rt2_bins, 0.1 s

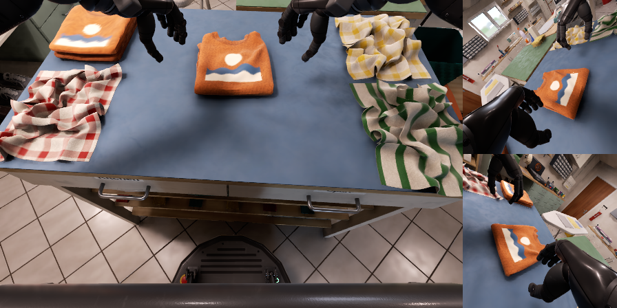R 534 -138 995, 9 7 -99, 79 61 11, 49, tips 14 15 124, 21 79 126, 4 79 126, -13 80 122, -28 81 110. L 533 131 994, 9 -7 -99, -79 60 -11, 49, tips 15 -15 124, 21 -78 126, 4 -79 126, -13 -79 122, -27 -81 110. Base. Head 0 56. Camera 111 0 1299, 47 0 -88, 0 -100 0

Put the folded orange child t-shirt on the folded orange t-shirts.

0 126 128 128 128 128 129 126 128 128 128 128 128 128 128 128 128 128 128 128 128 128 128 127 128 128 128 128 127 126 128 128 128 128 128 128 128 128 128 128 128 128 128 128 128 128 128 128 128 128
